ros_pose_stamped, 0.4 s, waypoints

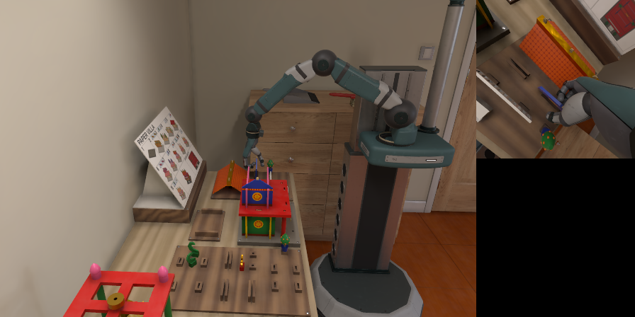R -67 -518 64, -3 60 -80, 4 -80 -60, 10, tips 16 40 124, 23 64 94, 5 66 98. Base. Camera 1347 -526 745, -91 -6 -42, -6 100 -1
pose: {position: {x: -0.0669, y: -0.5184, z: 0.0641}, orientation: {x: -0.949, y: -0.022, z: 0.008, w: 0.316}}
gripper: {position: 0.0101}
thumb: {thumb_x: 0.0155, thumb_y: 0.0401, thumb_z: 0.1241}
index: {index_x: 0.0230, index_y: 0.0640, index_z: 0.0937}
middle: {middle_x: 0.0049, middle_y: 0.0664, middle_z: 0.0984}
base: {forward: 0.0000, left: 0.0000, turn_left: 0.000}

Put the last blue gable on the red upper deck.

pose: {position: {x: -0.0670, y: -0.5181, z: 0.0643}, orientation: {x: -0.949, y: -0.021, z: 0.007, w: 0.316}}
gripper: {position: 0.0000}
thumb: {thumb_x: 0.0195, thumb_y: 0.0591, thumb_z: 0.1161}
index: {index_x: 0.0229, index_y: 0.0635, index_z: 0.0941}
middle: {middle_x: 0.0049, middle_y: 0.0657, middle_z: 0.0990}
